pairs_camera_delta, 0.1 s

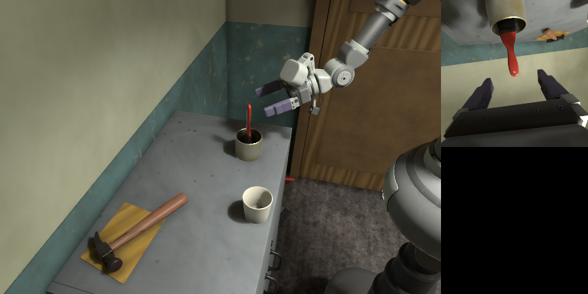R 128 -133 962, -93 35 11, 15 64 -76, 94. Camera 1605, -3 -77 -64

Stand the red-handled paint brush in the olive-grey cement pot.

position x=+11 y=-31 z=-24 rotation rx=+0.0 ry=-0.2 rz=-0.1
